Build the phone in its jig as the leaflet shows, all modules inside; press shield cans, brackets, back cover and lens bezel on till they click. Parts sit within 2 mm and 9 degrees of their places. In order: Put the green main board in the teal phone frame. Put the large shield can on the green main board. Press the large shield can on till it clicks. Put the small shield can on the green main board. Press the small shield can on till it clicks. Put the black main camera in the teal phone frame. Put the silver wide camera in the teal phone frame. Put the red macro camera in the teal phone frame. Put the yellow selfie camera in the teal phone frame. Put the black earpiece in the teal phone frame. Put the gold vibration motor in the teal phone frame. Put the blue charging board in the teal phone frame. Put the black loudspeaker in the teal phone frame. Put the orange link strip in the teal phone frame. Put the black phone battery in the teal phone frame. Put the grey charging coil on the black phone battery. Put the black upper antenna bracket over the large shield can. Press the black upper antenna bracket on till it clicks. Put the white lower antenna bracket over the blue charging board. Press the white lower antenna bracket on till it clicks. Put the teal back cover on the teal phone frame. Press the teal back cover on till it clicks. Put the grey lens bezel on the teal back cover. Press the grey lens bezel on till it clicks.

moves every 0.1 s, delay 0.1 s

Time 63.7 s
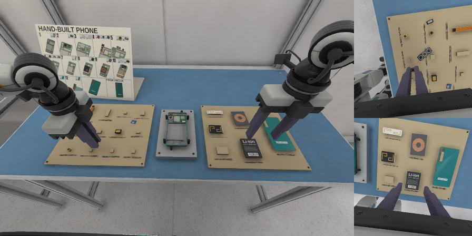C550 R565596313500600500600500498066e623517266 L433609315500600500500500600011e372536268 E502550

L549496520
L550496520
L549497521e540496536
L549497521e540495531
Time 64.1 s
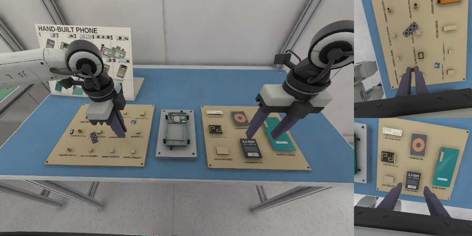C550 R565596313500600500600500498066e623517266 L455607324500600499501501600011e387536287 E502550

L549496521
L549497520
L548497520501501500500
L546498519
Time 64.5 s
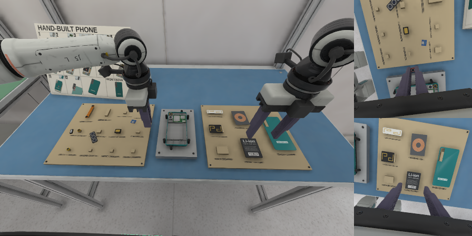C550 R565595313500600500600500498066e623517266 L476605333499600499501501600011e406534300 E502550

L540499517
L531502513
L519505508
L508507504
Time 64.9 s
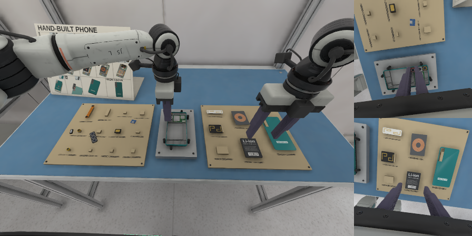C550 R565595313500600500600500498066e623517266 L492605339499600499501501600011e425534306 E502550

L502505502
hold
hold
hold
L500503500500500499500
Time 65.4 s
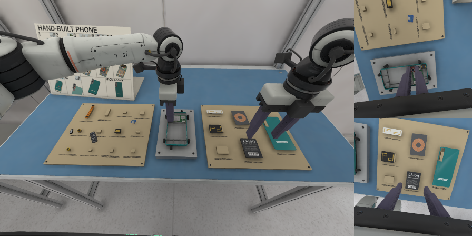C550 R565595313500600500600500498066e623517266 L494607340500600500501500600011e427535306 E502550

L500505500
L500505500
L500504500
L500503500
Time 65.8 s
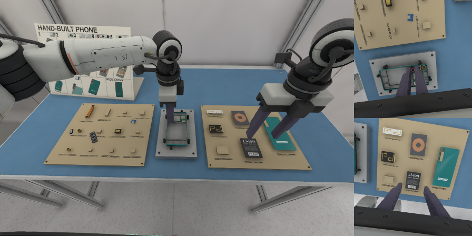C550 R565595313500600500600500498066e623517266 L494608340500600500501500600011e427536306 E502550

L499502500500500500506
hold
L500501500
hold
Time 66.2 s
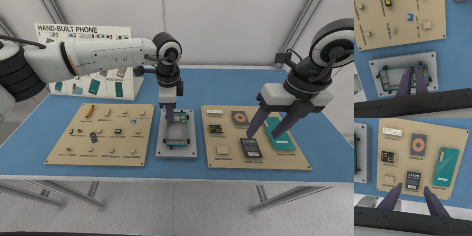C550 R565595313500600500600500498066e623517266 L494609340500600500502500600011e426537306 E502550

hold
hold
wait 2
L500494500500501500500
L498488500501503500500
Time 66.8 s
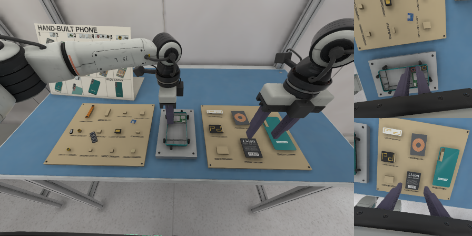C550 R565595313500600500600500498066e623517266 L494609340500600500502500600017e426537306 E502550

L487488497502508500500
L475491493504513501500
L469495490505516501500
L467498489504517501500
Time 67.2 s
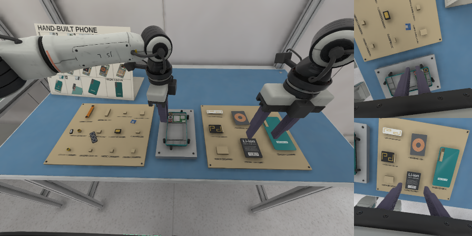C550 R565595313500600500600500498066e623517266 L487604338500600505516495599017e420534305 E502550

L466500490504517501500
L466501490504517501500
L466502490504517502500e466497482
L466501490504517503500e467496480
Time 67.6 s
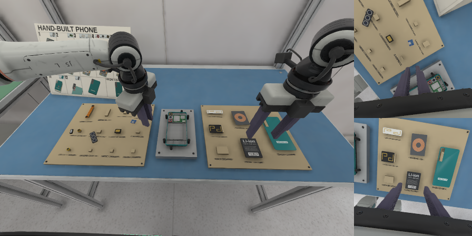C550 R565595313500600500600500498066e623517266 L472605333501599512541489590017e403534298 E502550

L467501490504516503500e470497479
L467502490504516503500
L467501490505516503500
L466501490505516504500
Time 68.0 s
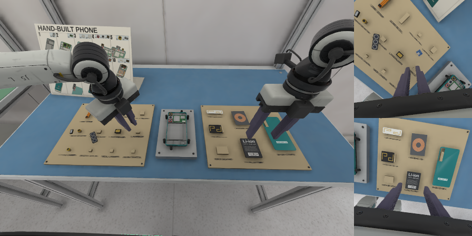C550 R565596313500600500600500498066e623517266 L457605329501598519563485576017e389533289 E502550

L466501490504517504500
L467502490504517504500
L466502490505516505500
L466502489505516505500
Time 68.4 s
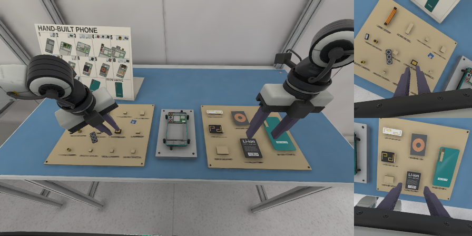C550 R565596313500600500600500498066e623517266 L442606325501596526581484556017e376534274 E502550

L467501490504516505500
L467501490504516505500
L466501490505515506500
L466502490505515506500
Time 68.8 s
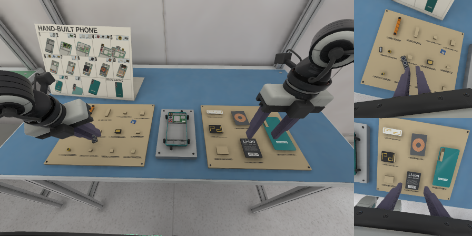C550 R565596313500600500600500498066e623517266 L427606320502594533593487533017e366537256 E502550

L467502490505516506500
L467502490505516507500
L468502490504514507500
L472502492504513506500
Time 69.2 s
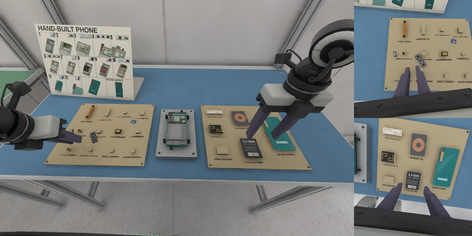C550 R565596313500600500600500498066e623517266 L412607316501592540599494509017e362539235 E502550

L481504495503509504500
L491506497502505503500
L497505499
L499502500500501501500
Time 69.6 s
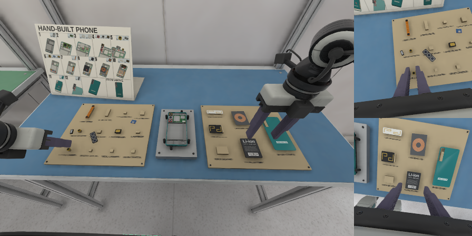C550 R565596313500600500600500498066e623517266 L405609314501590544600500497017e362540223 E502550

hold
hold
L500502500500497500500
L500506501500496500500
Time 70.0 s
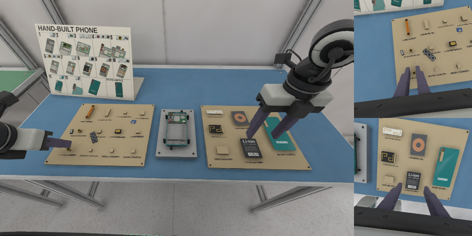C550 R565596313500600500600500498066e623517266 L405609314501590544600500497017e362540223 E502550

L500508501500496500500
L500508500500497500500
L500506499500498500500
L500504500
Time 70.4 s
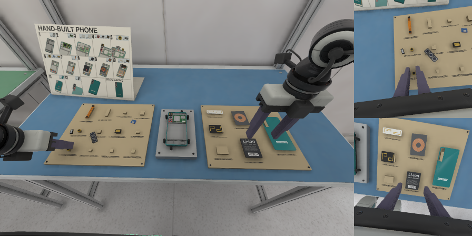C550 R565596313500600500600500498066e623517266 L405613314499590544600500502017e362539225 E502550

L500503500
hold
hold
L500500500500500500490
hold
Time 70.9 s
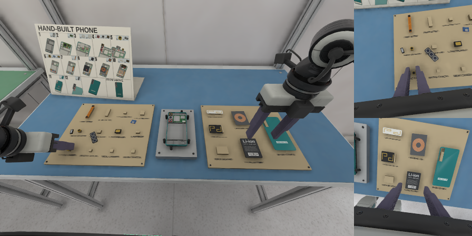C550 R565596313500600500600500498066e623517266 L405614314498590544600500503017e362539225 E502550

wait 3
L500500500500500500497
hold
hold
L500494500
L503488501
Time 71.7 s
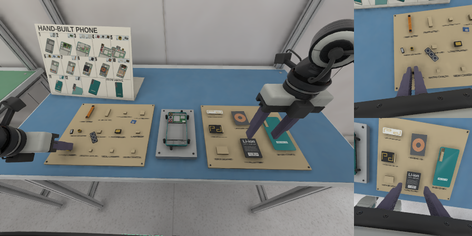C550 R565596313500600500600500498066e623517266 L405614314498590544600500503008e362539225 E502550

L515487506
L530490511
L540493515500501500500
L546496517e507495559
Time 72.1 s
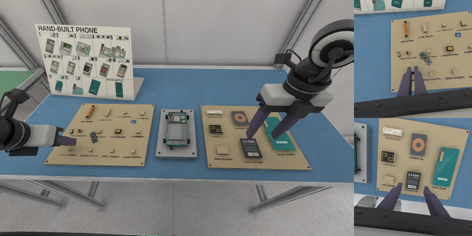C550 R565596313500600500600500498066e623517266 L412609316498590544600500503008e362539233 E502550

Re500497500 L548497518e514492563
L548498519500501500500e520493563
L548498518e526494560
L549497517500501499500e530494555
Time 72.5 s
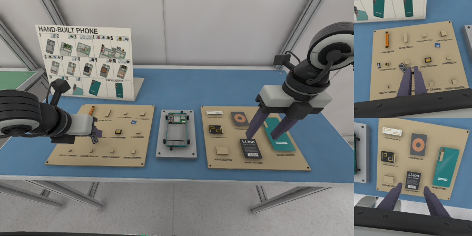C550 R565596313500600500600500498066e623517266 L432608324499590544600501502008e368537260 E502550

L549497518
L549498518
L549498518500501500500
L549497518
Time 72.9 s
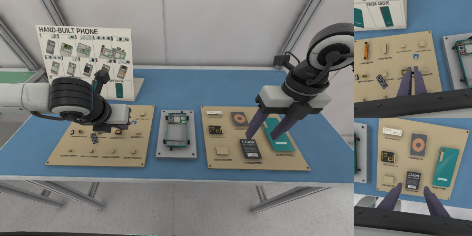C550 R565597313500600500600500498066e623517266 L454607332499590543600500501008e383536283 E502550

L549497517
L549497518501501499500e546496528
L549498518
L548497518
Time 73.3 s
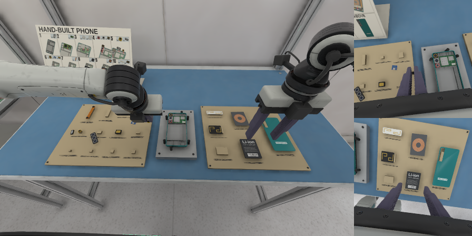C550 R565596313500600500600500498066e623517266 L476606340500590543600500500008e403535298 E502550

L547497517500502499500
L545498516
L539499515
L531500512
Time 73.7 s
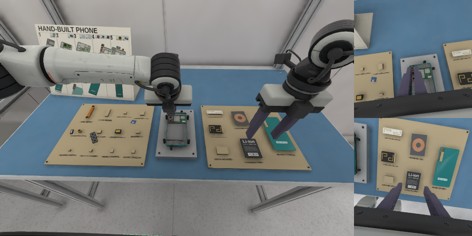C550 R565596313500600500600500498066e623517266 L497604347500590543600500499008e423534306 E502550

L519503507501501500500
L509505504
L502504502
hold
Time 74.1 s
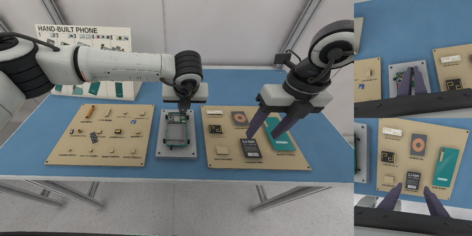C550 R565596313500600500600500498066e623517266 L506606351500590544600501498008e433535307 E502550

L500500500
hold
L500501500
L500503500
L500504501
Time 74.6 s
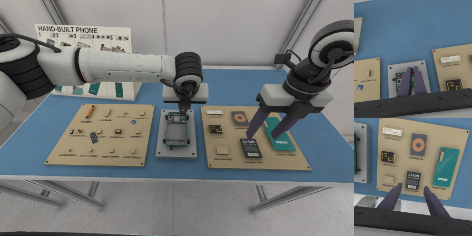C550 R565596313500600500600500498066e623517266 L506606351501590544600500498008e433536307 E502550

L500505501
L500505501
L500503500
L500502500500500500506
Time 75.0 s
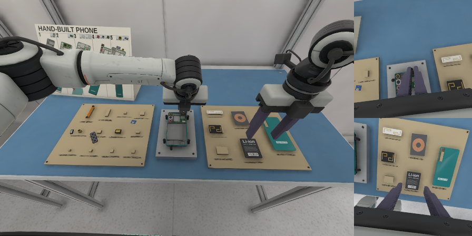C550 R565596313500600500600500498066e623517266 L506608351501590544600500498008e433537307 E502550

hold
hold
hold
hold
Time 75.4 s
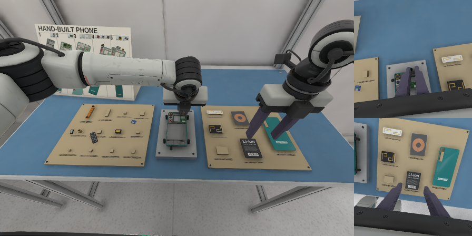C550 R565596313500600500600500498066e623517266 L506609351501590544600500498013e433537307 E502550

hold
L499494500
L496488499499499500500
L482490497497498499500
L467495494496498499505
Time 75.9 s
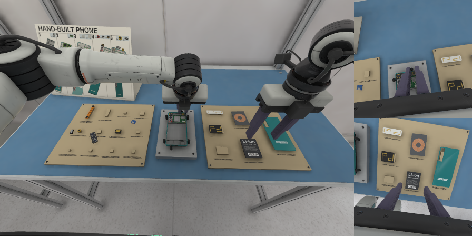C550 R565596313500600500600500498066e623517266 L505606351501590543600500498014e432536307 E502550

L455499492495498499500
L450501491494497499500
L448502491493496499500
L448502491493496499500
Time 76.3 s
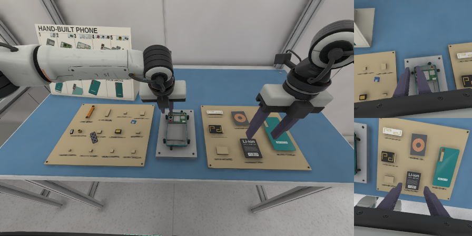C550 R565596313500600500600500498066e623517266 L487605348501593537600498502019e415535303 E502550

L448502491494497499500
L448503491494497500500
L448503491493496500500
L448502491493496500500
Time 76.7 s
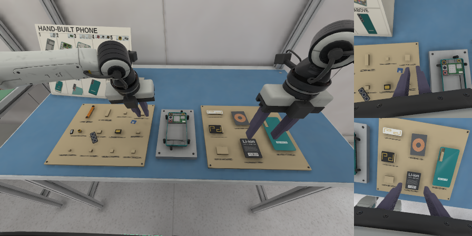C550 R565596313500600500600500498066e623517266 L464606344501596528600497507019e396535294 E502550

L448502491493496500500
L448502490493496500500
L448502491494496500500
L448502491494496500500
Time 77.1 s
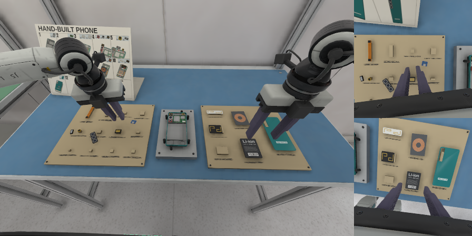C550 R565596313500600500600500498066e623517266 L441607340501598518599497514019e382536282 E502550

L448503491493496500500
L448503491493497500500e484498475
L449503491494497500500
L451502491494496501500
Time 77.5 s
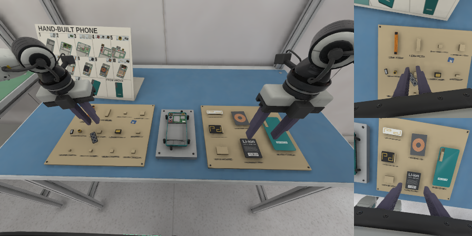C550 R565596313500600500600500498066e623517266 L418608336501600509598498519019e373537270 E502550

L458503492495497501500
L467505495496498501500
L480507497497498500500
L490508498
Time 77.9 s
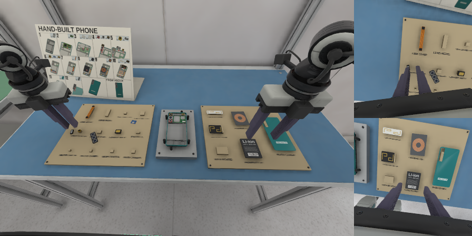C550 R565596313500600500600500498066e623517266 L400610333500600501597499523019e369538263 E502550

hold
L499502500500500501500
hold
hold
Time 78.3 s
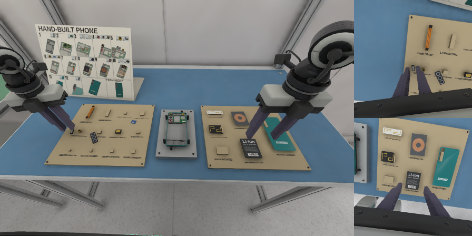C550 R565596313500600500600500498066e623517266 L397612332500600500597500524019e369538263 E502550

L501503500
L501507500
L500510500
L500510500
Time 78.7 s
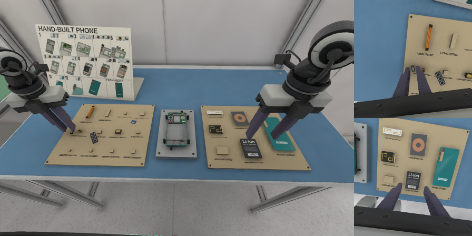C550 R565596313500600500600500498066e623517266 L398613332500600500597500524019e369538263 E502550

L500508500
L500505500
L500503500
L500502500
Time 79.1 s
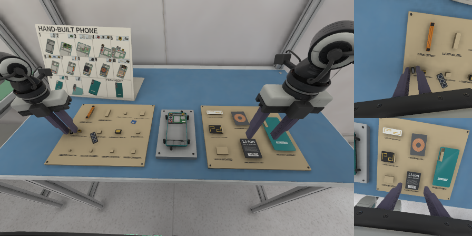C550 R565596313500600500600500498066e623517266 L397617332500600500597500524019e369539263 E502550

hold
hold
L500500500500500500488
hold
hold
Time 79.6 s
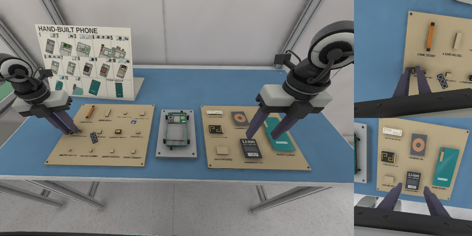C550 R565596313500600500600500498066e623517266 L397617332500600500597500524019e369540263 E502550

hold
hold
hold
L500494500500499500497
L502487500500498500500
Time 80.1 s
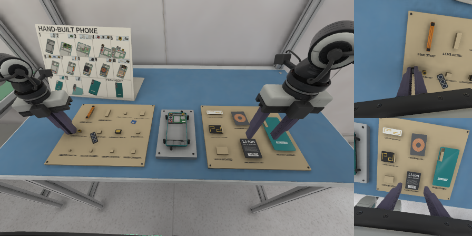C550 R565596313500600500600500498066e623517266 L397617332500600500597500524008e369540263 E502550

L512482502500494500500
L524481504500489500500
L537486506500485500500e511493519
L547492508500483500500e516493527
